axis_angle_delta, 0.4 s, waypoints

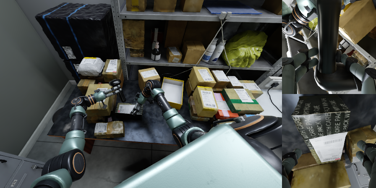R 545 -185 883, 16 48 -86, -85 52 13, 108, tips 0 -63 146, 12 62 147, -12 62 147. L 621 -110 1037, 17 -98 -6, 74 17 -65, 42, tips 0 30 146, 12 -28 147, -12 -29 146. Camera 124 -34 1571, 57 -28 -78, -44 -90 0

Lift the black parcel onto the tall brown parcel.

right position: 1.8 2.9 -5.9; rotation: -0.43 -0.61 -0.66 0.7; gripper: 10.9; thumb: 0.0 0.0 0.0; index: 0.0 0.0 0.0; middle: 0.0 0.0 0.0
left position: -0.1 0.0 0.1; rotation: -0.51 -0.79 -0.35 0.1; gripper: 2.7; thumb: 0.0 -0.3 0.0; index: 0.0 0.2 0.0; middle: 0.0 0.1 0.0
